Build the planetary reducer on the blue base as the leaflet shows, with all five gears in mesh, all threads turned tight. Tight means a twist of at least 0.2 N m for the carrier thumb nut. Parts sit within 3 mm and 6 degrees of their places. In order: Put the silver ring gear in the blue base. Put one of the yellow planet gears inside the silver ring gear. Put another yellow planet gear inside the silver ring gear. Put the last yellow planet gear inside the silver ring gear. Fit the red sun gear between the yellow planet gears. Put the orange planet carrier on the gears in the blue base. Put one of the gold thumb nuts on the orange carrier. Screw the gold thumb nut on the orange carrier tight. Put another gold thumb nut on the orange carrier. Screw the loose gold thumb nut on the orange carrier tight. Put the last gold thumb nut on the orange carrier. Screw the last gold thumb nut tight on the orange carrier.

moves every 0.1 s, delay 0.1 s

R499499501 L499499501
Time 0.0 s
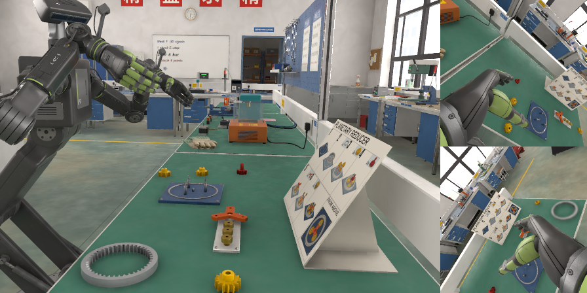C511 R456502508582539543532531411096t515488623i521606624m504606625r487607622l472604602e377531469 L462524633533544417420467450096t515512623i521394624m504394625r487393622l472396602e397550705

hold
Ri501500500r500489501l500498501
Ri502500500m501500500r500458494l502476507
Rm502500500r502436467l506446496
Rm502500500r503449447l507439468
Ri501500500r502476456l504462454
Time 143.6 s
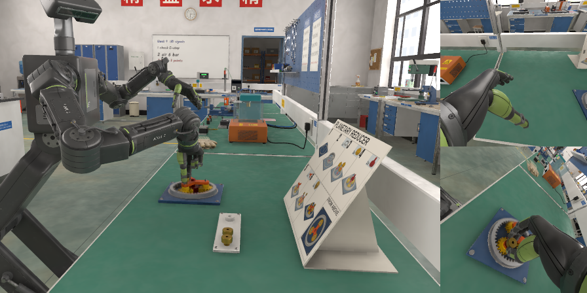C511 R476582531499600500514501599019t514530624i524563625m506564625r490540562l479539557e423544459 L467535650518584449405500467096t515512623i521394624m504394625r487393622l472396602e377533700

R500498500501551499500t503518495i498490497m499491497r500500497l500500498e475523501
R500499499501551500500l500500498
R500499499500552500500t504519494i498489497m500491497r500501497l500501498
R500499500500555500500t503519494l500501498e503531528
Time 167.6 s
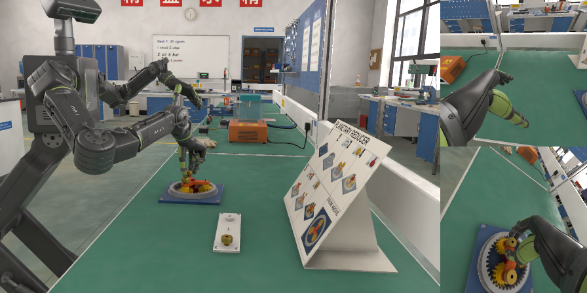C511 R478581549500600499535501594031t515524624i524569625m506570625r490540565l478540556e429547464 L467536650518584449405500467096t515512623i521394624m504394625r487393622l472396602e377533700

R499499500501445500500r500500501
R498499500501443500500t500504500i500495500m501495500l501499503
R498499500501443499500
R499499500500448499500t500504500i500494500m500495500
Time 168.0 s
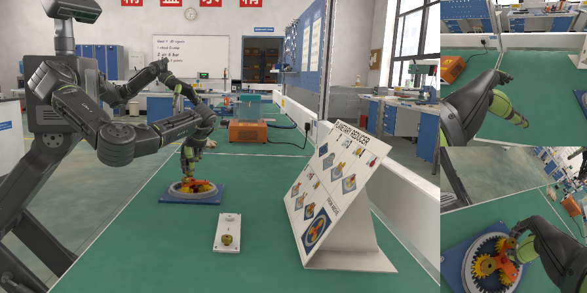C511 R478581549500600500455500589026t515526624i524567626m506567625r490540566l479540559e439544474 L468536650518584449405500467096t515512623i521394624m504394625r487393622l472396602e377533700

R499499500500458500500t500504500i500494500m500495500
R499499500500478500500t500499500i500494500m499500500
R499499499500505500500t501505499i499497499m500498499l500500499
R499499498499528500500t501514496i499495498m500496498r500500497l500500497
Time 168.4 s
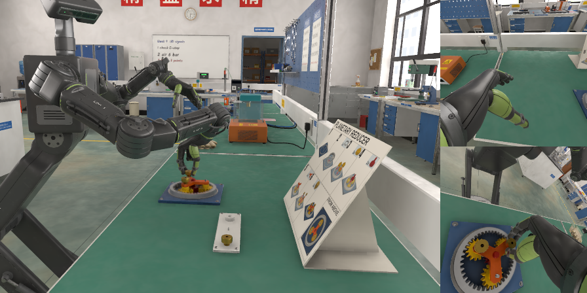C511 R477581549499600501419499559021t515526625i524562626m506564625r490540566l479539560e448542486 L468536650518584448405500467096t515512623i521394624m504394625r487393622l472396602e377533700

R500500498500545500500t501516496m500494498
R500499498500554500500t502511497i499495498m500495498r500500497
R499499499500558500500t502512497i498494498m500494498r500500497l501500498
R499499499500557500500t503513496i498492497m500493497l501501498
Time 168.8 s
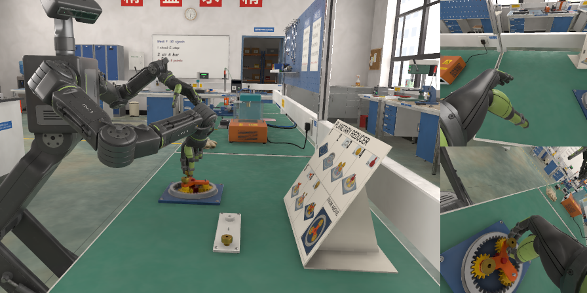C511 R478581549499600499475500597019t514530624i524563626m506564625r491540563l479540557e439545474 L467535650518584448405500467096t515512623i521394624m504394625r487393622l472396602e377533700

R499499499501554499500t503515495i498491497m499492497r500500497l501501498e472512482
R500499499501553499500t503517495i498490497m499491497r500500497l500500498e476520494
R500498499500553500500l500500498
R500498499500553500500m500492497r499501497l500500498
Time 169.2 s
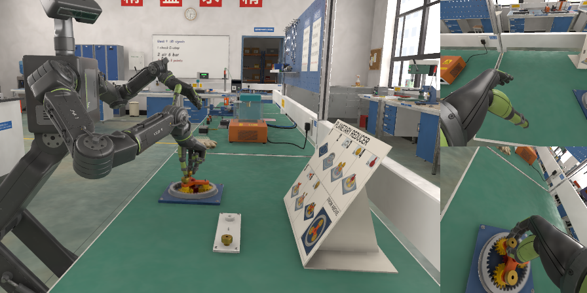C511 R477581549499600500561501579018t515530624i524563626m506563625r491540559l479540554e426552466 L467535650518584448405500467096t515512623i521394624m504394625r487393622l472396602e377533700

R500499499500555500500l500500498
R501499499500555500500t501513496i499492497m500494497l500500499
R501498498500546499500t500504499i500497499m500498499r500500501
R501498498500534499500t500499500i500502500m500501500l500500501
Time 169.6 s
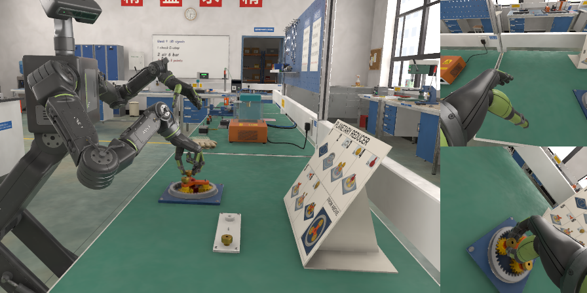C511 R478581549499600501599500514019t515529624i524563625m506563624r490541557l479540552e427561478 L467536650518584448405500467096t515512623i521394624m504394625r487393622l472396602e377533700

R500498498500518500500t500498500i500504501m500504501r501499501
R500499499t500497499i499505500m500506500
Ri500504500
Rm500502500
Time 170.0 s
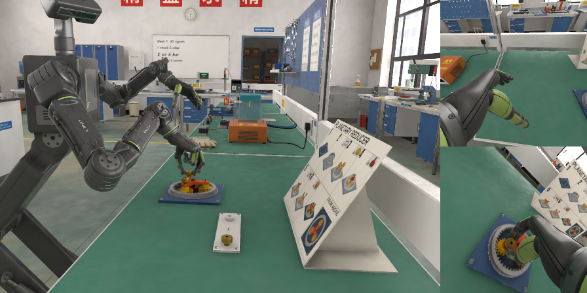C511 R478581549500600501600500498027t515525624i523567626m506567625r491540558l478540553e428563482 L467536650518584448405500467096t515512623i521394624m504394625r487393622l472396602e377533700

Ri500501500
hold
R499499499500494500500
R499499499500483500500
R498499499500469500500t500501501i500501500m500501500r500500502l501500501
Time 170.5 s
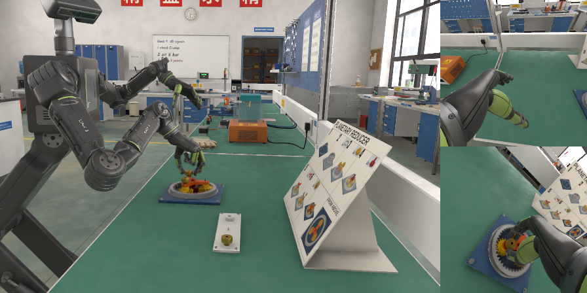C511 R478581549500600500600500502029t515525623i523569626m506568625r491540558l478540553e428563481 L467536650518584448405500467096t515512623i521394624m504394625r487393622l472396602e377533700

R498499499500455499500t500500501l500500502
R499499499500448499500r499501504l500500503
R499499499501446500500r499501504l500500503
R499498499501447500500l500500503
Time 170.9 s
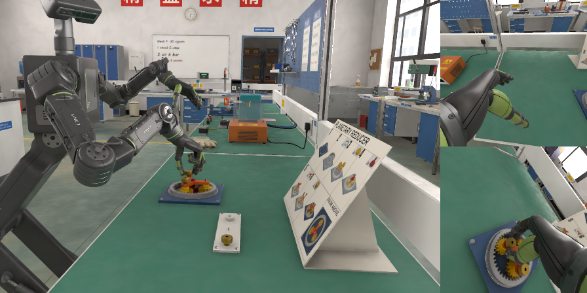C511 R478582549500600499581501559029t515525624i523569626m506569625r491540561l478540555e426555469 L467536650518584448405500467096t515512623i521394624m504394625r487393622l472396602e377533700

R500498500501448500500r500500503
R500498500501448500500l500500502
R499499500501447500500r500500502
R499499500501445500500t501504500i500495500m501496500l501499502
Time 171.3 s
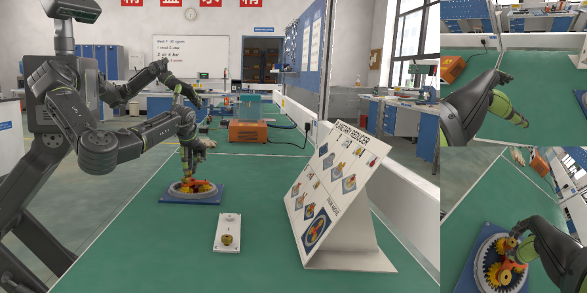C511 R478581549499600499516501599030t514525624i523569626m506569625r490540565l478540558e431547467 L467536650518584449405500467096t515512623i521394624m504394625r487393622l472396602e377533700

R499499500501444500500
R499498500500447499500t500504500i500494500m500496500
R498499500500458499500t500504500i500494500m500495500
R498499500500475500500t500499500i500499500
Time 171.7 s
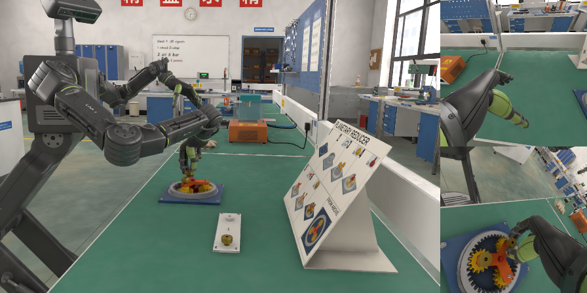C511 R478581549500600500439500579022t515528624i523565626m507565625r490540566l479539560e443545480 L468536650518584449405500467096t515512623i521394624m504394625r487393622l472396602e377533700

R499499499500500500500t500501500i500498499m500500501
R500499498500523500500t500509498i499495499m500498499r500500499l500500499
R500500498500541500500t501517496i499492498m500495498r500500497l500500497
R499500498500551500500t501515496m500494497e472505465
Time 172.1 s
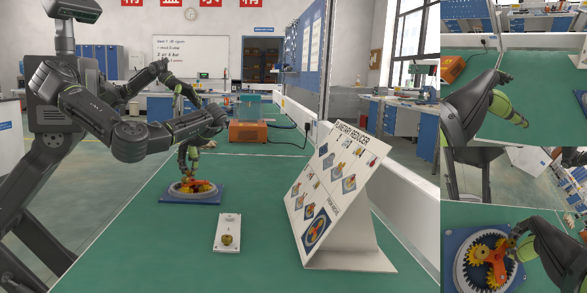C511 R477581549499600500435499576021t515528624i524563626m506564626r490540566l479539560e444545482 L467536650518584448405500467096t515512623i521394624m504394625r487393622l472396602e377533700

R500499499500555500500t502515496i499491497m499493497r500500497l501500497
R500499499500555500500t503516495i498490497m499492496r500500497l501501498
R500499499501554499500t504518494i498490496m499491496l501501498e473511482
R500499499501553499500r500500497l500500498e474526498
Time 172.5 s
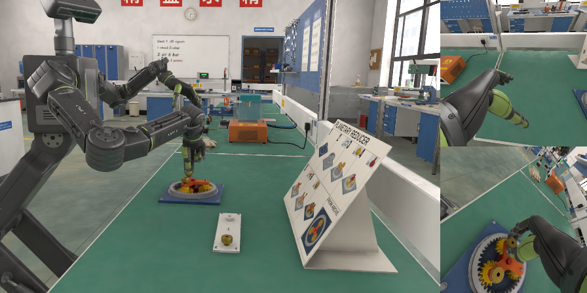C511 R477581549499600499518501598018t515530624i524563626m506563625r490540562l479540556e429548466 L467535650518584448405500467096t515512623i521394624m504394625r487393622l472396602e377533700

R500499499500553500500i498489496l500500498e481529509
R500499499500554500500r500500497l500500498
R501499499500554500500
R501498498500554500500t502514496i499492497m500494497l500500499e508521532
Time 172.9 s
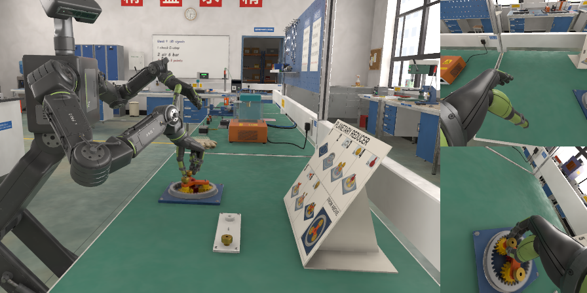C511 R477582549499600500577500564018t515530624i524563625m506563625r490540559l479540554e424557470 L467536650518584448405500467096t515512623i521394624m504394625r487393622l472396602e377533700

R501498498500545500500t500505499i500497499m500498499r500500501
R501498498500530499500t500499500i500501500m500501500l500500501
R501498498500505499500t500497500i499504500m500504500
R500499499499482500500t500497499i500505500m500505500
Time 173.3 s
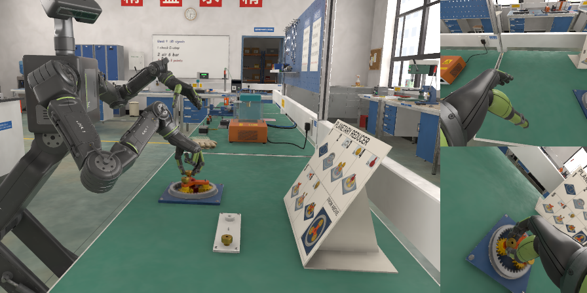C511 R478581549500600501600500504021t515527624i524563625m506563625r491540559l479540553e426564481 L467536650518584448405500467096t515512623i521394624m504394625r487393622l472396602e377533700

R499500499499462500500i500504500
R499500499500450500500
R498499500501446500500i500502500m500501500r500500502l500500501
R499498500501446500500t500500501l500500502
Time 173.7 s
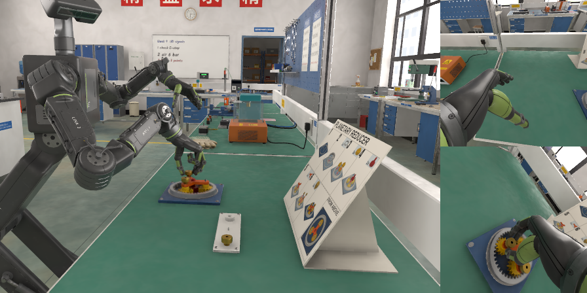C511 R478582549499600499586501550028t515525624i524568625m506568625r491540559l479540554e425558471 L467536650518584448405500467096t515512623i521394624m504394625r487393622l472396602e377533700

R499498500501447500500m500501501
R500498500501447500500t500500501r500500502l500500502
R500499500501446500500
R499499500501445500500t500504500i499497500m500496500r500500505l501499504
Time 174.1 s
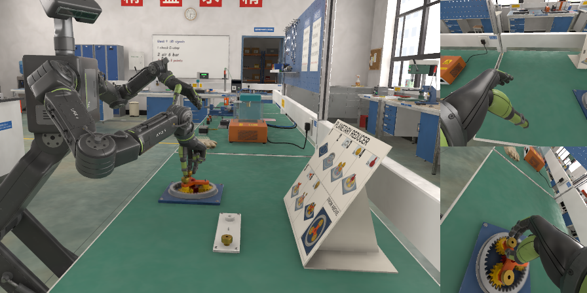C511 R478581549500600499514501599029t515525625i524569625m506569626r491540562l478540556e432548469 L467536650518584449405500467096t515512623i521394624m504394625r487393622l472396602e377533700

R499499500501445500500t500506500i499496500m500495500
R499499500501445500500i500496500m500494500
R498499500500453499500t500505500i500496500m500495500
R498498500500466499500t500499499i500496500m500499499
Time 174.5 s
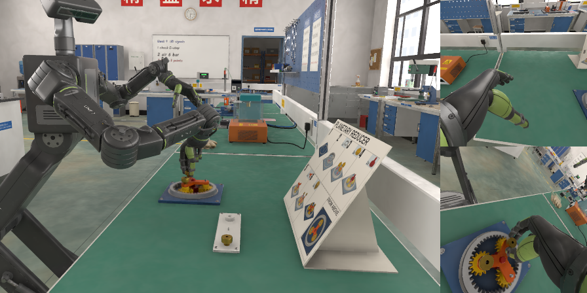C511 R478582549499600500446499584022t515528625i524566625m506565626r491540566l479539560e442546480 L468536650518584449405500467096t515512623i521394624m504394625r487393622l472396602e377533700

R499499499500490500500t499500499i500495500
R499499499500513500500t499505499i500499500m500497499
R499499498500534500500t500513498i499498499m500494499r499500498l500500498
R500500498500549500500t502517496i499496498m500493498r500500497l500500497
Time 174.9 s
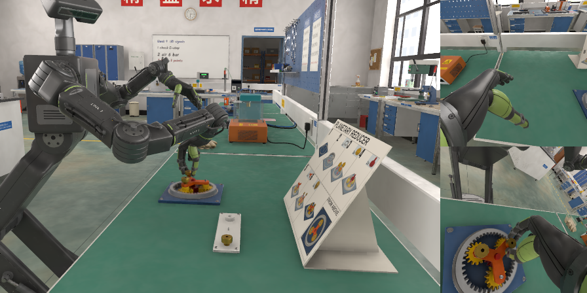C511 R477581549500600500430499572021t515527624i524563626m506563625r491540566l479539560e445545483 L467536650518584448405500467096t515512623i521394624m504394625r487393622l472396602e377533700

R500500499500555500500t504517495i499494498m500493497
R499499499500556500500t504518495i499492498m500491497r500500497l501500497
R499499499501555500500t503519494i498491497m500490496r500500497
R499499500501553500500t503521493i498490496m500489495l501501498e475515489
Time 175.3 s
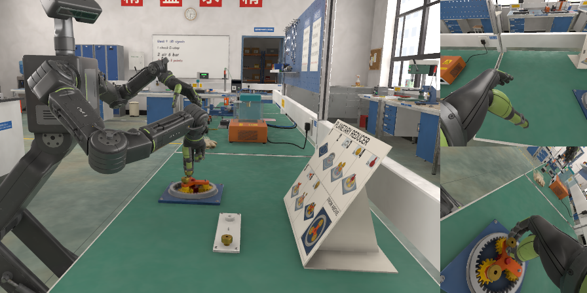C511 R478581549500600499500501600018t515530624i524564625m506563625r491540563l479539557e433548470 L467535650518584448405500467096t515512623i521394624m504394625r487393622l472396602e377533700

R499499500500553500500r500500497l500500498
R499499499500554500500i499490497l500500498e488523510
R500499500500554499500r500500497l500500498
R500499500500555499500t503519494m499490496e504523530
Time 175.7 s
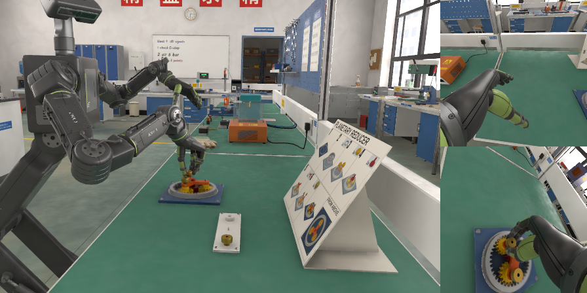C511 R478582549499600500578501563017t516530624i524564625m506562625r491540559l479539554e424558471 L467536650518584449405500467096t515512623i521394624m504394625r487393622l472396602e377533700

R500499499500549499500t501510498i499496499m500495499r500500499
R501499499500539499500t499500500i499501500m500501500r500500501l500500501
R501498499500524500500t500498500i500503500m500503500
R500499499500510500500t500497500i500505500m500505500
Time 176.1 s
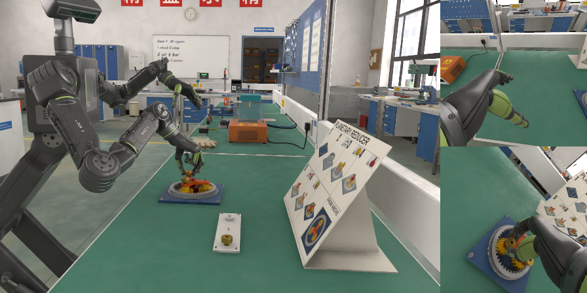C511 R478581549500600501600500503021t515528625i524564625m506563625r491540559l479540553e427565483 L467536650518584448405500467096t515512623i521394624m504394625r487393622l472396602e377533700

Rt501497499i500505500m500505500
Ri500501500
hold
R499499500500493500500t500499500i500499500m500501500r500500502l500500502e501494492
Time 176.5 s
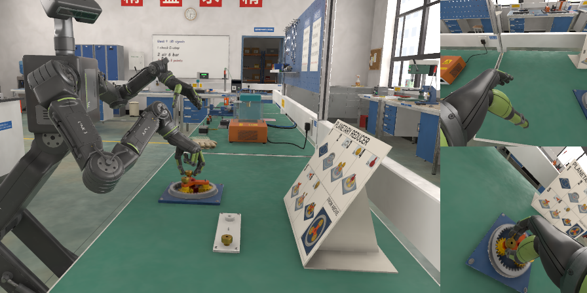C511 R478581549500600501600500499028t515525624i524568625m506568625r491540559l479540554e427565484 L467536650518584448405500467096t515512623i521394624m504394625r487393622l472396602e377533700

R499499500500482500500i500501500m500501500l500500503
R499499499500467500500l500500503
R499499498500454500500r500500502l500500503
R499498498500447499500
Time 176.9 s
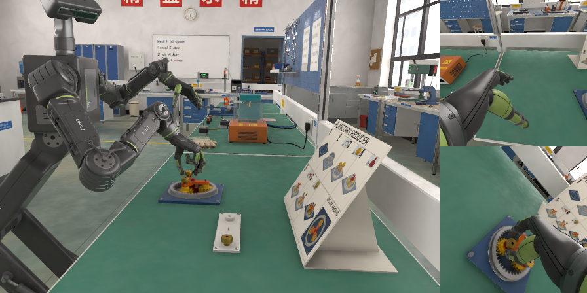C511 R478582549499600500597501525030t515524624i524568625m506569625r491540561l479540556e426561476 L467536650518584448405500467096t515512623i521394624m504394625r487393622l472396602e377533700

R499498499501446499500r500500502l500500502
R499499500501447500500r500500502
R500499500501449500500
R500498499501449500500r499500502l501500501
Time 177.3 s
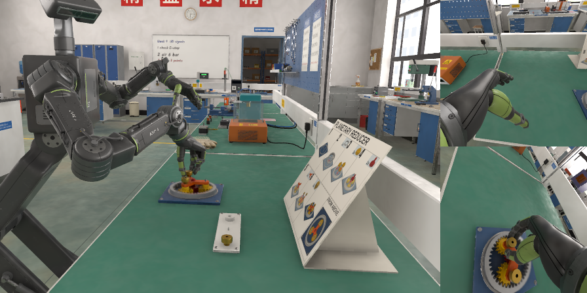C511 R477582549499600499550501587030t515524624i524569625m506569625r491540564l478540559e427551466 L467535650518584449405500467096t515512623i521394624m504394625r487393622l472396602e377533700

R499498500501447500500r499501502
R499499500500445499500t500505500i500496500m500495500
R499499500500444499500
R498499500500449500500t500505500i499496500m500495500
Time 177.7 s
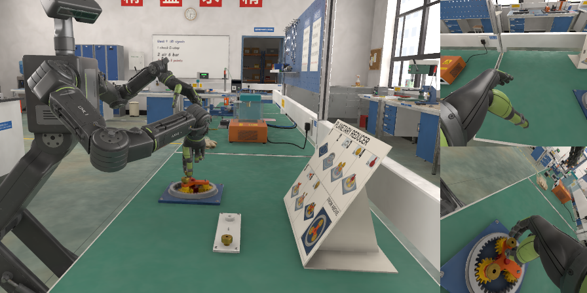C511 R478582549500600500473500596028t515525624i524568625m506568625r490540566l479540560e437547473 L468536650518584449405500467096t515512623i521394624m504394625r487393622l472396602e377533700

R498499500500459500500t500504500i499496500m500495500
R499499499500477500500t499500500i500496500m500501500
R499499499500502500500t499500500i500496500m500501500
R499499499500524500500t499507498i500498499m500497498r500500499
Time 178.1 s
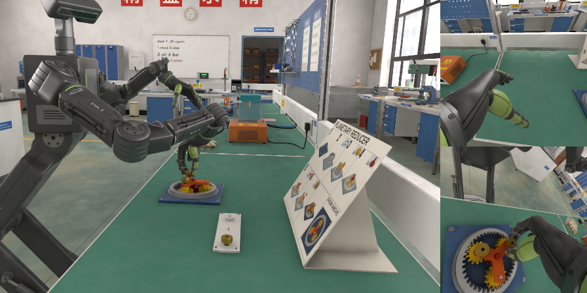C511 R477581549499600500424499565021t516528625i524564625m506563626r490540566l479540560e446544485 L468536650518584448405500467096t515512623i521394624m504394625r487393622l472396602e377533700

R500499498500542500500t501515496i499496499m500493498r500500497l500500497
R500499498500552500500t502512497i499498499m500495498
R500499499500556500500t503511497i499496498m500494498r500500497e469503464
R500499499500555499500t503512497i499494498m500493498r500500497l501500498
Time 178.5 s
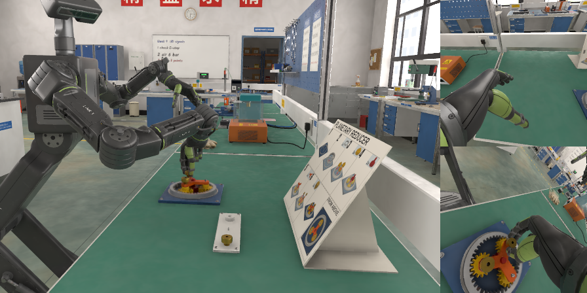C511 R478582549499600500479500598019t515530624i524564625m506564625r490540563l479540557e435547471 L467535650518584448405500467096t515512623i521394624m504394625r487393622l472396602e377533700

R499499499501553499500t502514496i499493498m500492497l501501498e475507481
R499499499501551500500t502516495i498492498m499491497r500500497l501501498
R500499499501551500500t502518494i498491497m499490496r500500497l500500498
R500499499500551500500t502519494l500500498
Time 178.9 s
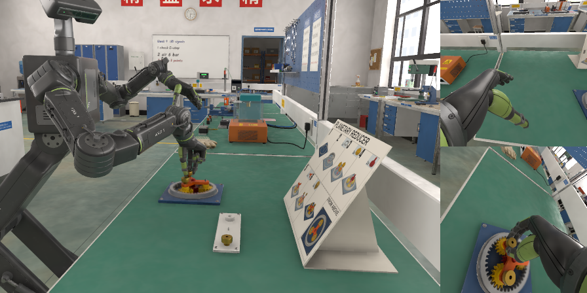C511 R478582549499600500554500584018t516530624i524564625m506563625r490540560l479541555e426551465 L467536650518584448405500467096t515512623i521394624m504394625r487393622l472396602e377533700

R500499499500553500500i499490497r500501497l500500498e500525524
R501499499500554500500t501515496i499492498m500492497r500501498
R501498499500546500500t500506498i499497499m500497499r500500501l501500500
R501498498500532500500t500499500i500501500m500501500l500500501
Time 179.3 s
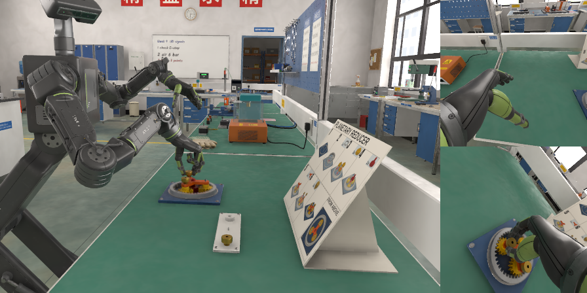C511 R478582549499600501595500530018t516530624i524563625m506562625r490541558l479541553e426559474 L467536650518584449405500467096t515512623i521394624m504394625r487393622l472396602e377533700

R500499498500508500500t500498500i500504500m500504500
R500499499499484500500t501497500i500505500m500505500l500500501
R499499499499464500500
R499499499500451500500
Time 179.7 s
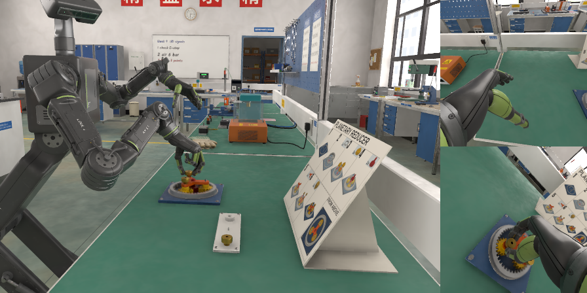C511 R478582549500600500599500515025t516526625i524566625m506566625r490540559l478540554e427561478 L467536650518584448405500467096t515512623i521394624m504394625r487393622l472396602e377533700

R499499499501446500500t499500500m500502500r500500502l500500501
R499499500501446499500t499500500r500500503l500500502e503471477
R499499500501447499500i500501500r500500504
R500498500501448500500r500501503l500500502
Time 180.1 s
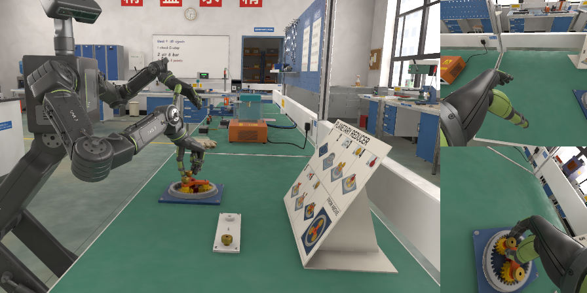C511 R478582549499600499562501578028t516525624i523568625m506569625r490540561l478540555e427550466 L467535650518584449405500467096t515512623i521394624m504394625r487393622l472396602e377533700

R500498500501447500500r500500503
R499499500501446500500t499501500m500499500r500500503l501499504
R499499500501445500500t499505500i500496500m500495500
R499499500500444500500
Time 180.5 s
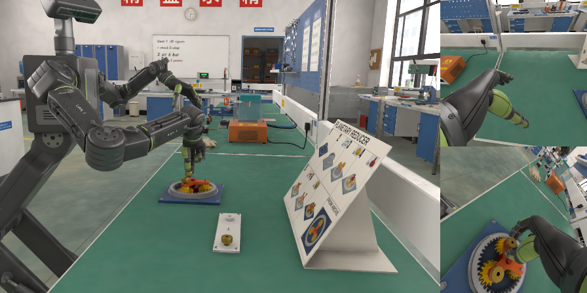C511 R478582549500600500488500599029t515525624i523569625m506569625r490540565l478540557e435546470 L468536650518584449405500467096t515512623i521394624m504394625r487393622l472396602e377533700

R499498500500451499500t500505500m500495500
R499498500500463499500t501500500i500496500m500495500
R499499499500485500500m501500500
R499499499500509500500i500496501m500501500
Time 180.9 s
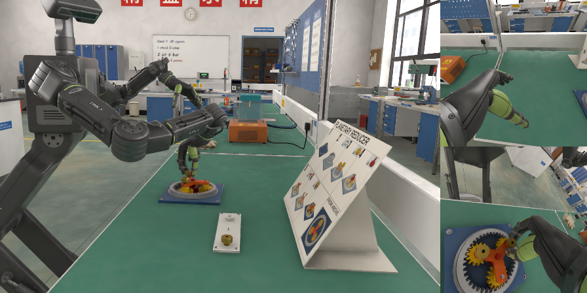C511 R478581549500600501426500567021t515528625i524565625m506564625r490540566l479539560e446543484 L468536650518584448405500467096t515512623i521394624m504394625r487393622l472396602e377533700

R499500498500531500500t500507499i500499500m500497499l500500499
R499500498500547500500t501514497i499497499m500493498r500500497l500500497
R499500498500553500500t502518495i499495497m500492497
R500499499500555500500t502518494i499493497m500491496r500500497
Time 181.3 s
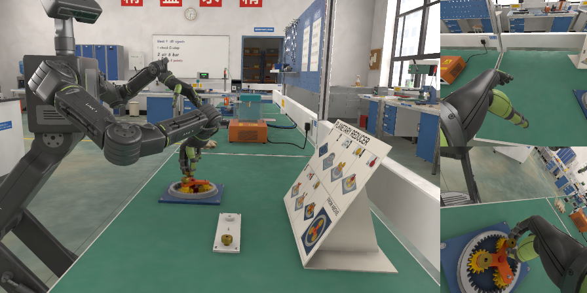C511 R478582549500600500456500590020t515529625i524564626m506563625r490540566l479539559e440545476 L467536650518584448405500467096t515512623i521394624m504394625r487393622l472396602e377533700

R500499499500555500500t503519494i499492497m499490496r500500497l501501498
R499499500501554500500m499489496r500500497l501501498e473519489
R500498500501553500500t502519494i498491498r500500497l501501498e477528502
R500498499500553500500r500500497l500500498
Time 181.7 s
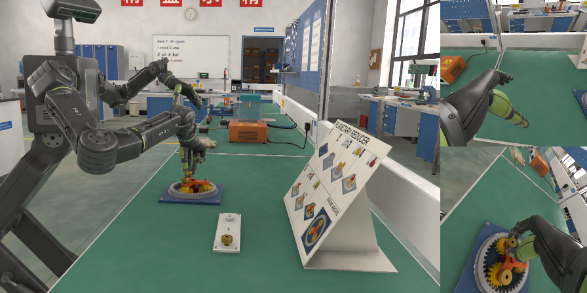C511 R478582549499600500535501594018t516530624i524564625m506563625r490540562l479540556e428549466 L467535650518584449405500467096t515512623i521394624m504394625r487393622l472396602e377533700

R500499499500554500500
R501499499500555500500i498491497r500501497l500500498
R501499499500551500500t501511497i499495498m500494498r500500499l500500499e509520533
R501499498500540499500t500501500i500499500m500499500r500500501l500500501
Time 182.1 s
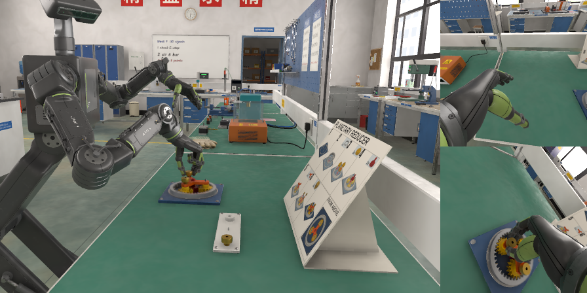C511 R477582549499600501592501539018t516530624i524563625m506563625r491540559l479540554e425560473 L467536650518584448405500467096t515512623i521394624m504394625r487393622l472396602e377533700

R501498498499526499500t500499500i500503500m500502500
R500499498499512500500t500497500i500505500m500505500
R500499499t500497499i500506500m500507500r500500502l501500501
Rt500497499i500504500m500505500r500500503l500500502
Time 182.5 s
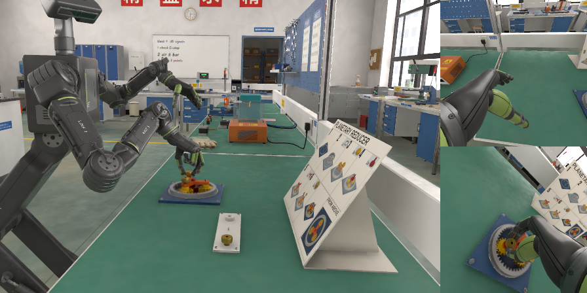C511 R478582549500600500600500498025t515526625i524567625m506566625r491540560l479540554e427564483 L467536650518584448405500467096t515512623i521394624m504394625r487393622l472396602e377533700

Rr500500504l500500503
R499499499500494500500t500499500r499501503
R499499499500484500500r499500502
R499500499500471500500t500501500r500500502l500500501
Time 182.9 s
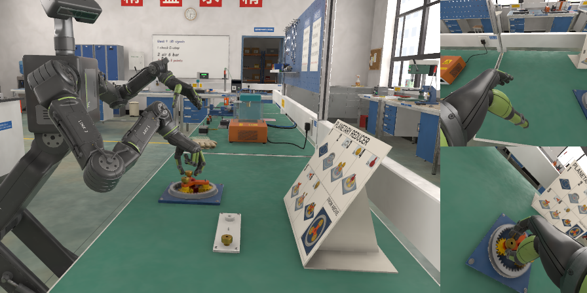C511 R478581549500600500600500501031t515524624i524570625m506569625r490540563l479540557e427564482 L467536650518584448405500467096t515512623i521394624m504394625r487393622l472396602e377533700

R499500499500456500500t500501500r500500502
R498499499500448500500l500499501
R499498499501447500500
R499498500501447500500
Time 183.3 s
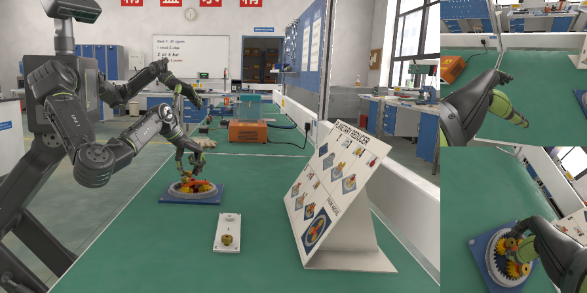C511 R478582549499600499582501557030t515524624i524570625m506569625r490540566l478540558e425556470 L467536650518584448405500467096t515512623i521394624m504394625r487393622l472396602e377533700

R499499500501449500500l501500501e513479493
R500499499501449500500
R500499499501448500500
R499499500501446500500t500504500i500496500m500495500
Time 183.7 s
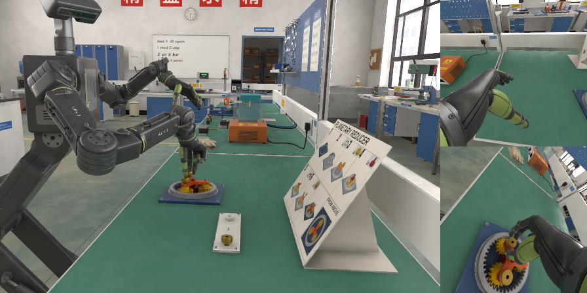C511 R478582549500600499519501598030t515524624i524570625m506569625r490540566l479540559e431547467 L467536650518584449405500467096t515512623i521394624m504394625r487393622l472396602e377533700

R498499500501444500500
R498498500500447499500t500504500i500496500m500495500
R499498500500457499500t500503500i500496500m500495500
R499499500500473500500t500499500i500496500m500500499
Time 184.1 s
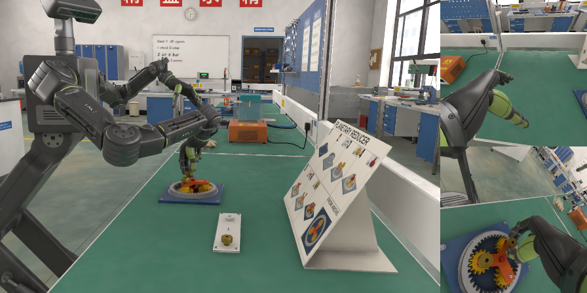C511 R478582549500600500442500581023t515528624i524566625m506565626r490540566l479540559e443545480 L468536650518584449405500467096t515512623i521394624m504394625r487393622l472396602e377533700

R499499499500497500500i500495500
R499499499500520500500t499506499i500499500m500497499
R499500498500539500500t500513497i499496498m500493498r500500497l500500498
R500500498500550500500t501512497
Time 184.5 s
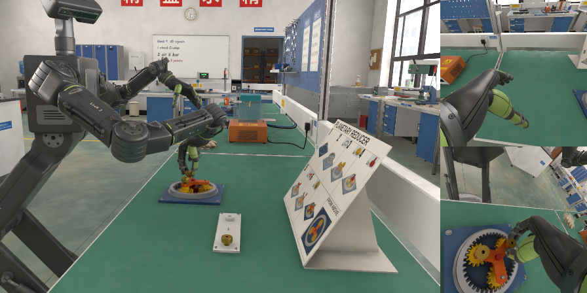C511 R477581549500600500435500576021t515527624i524563626m506564625r490540566l479540559e444544482 L467536650518584448405500467096t515512623i521394624m504394625r487393622l472396602e377533700

R500499499500555500500t503512497i499495498m500493498r500500497l500500497
R499499499500555500500t503513496i499493498m500492497r500500497
R499499499501553500500t503515496i499492498m500491497r500500497l501501498
R499499499501551500500t503518494i498491497m500490496r500500497l501501498e479509488
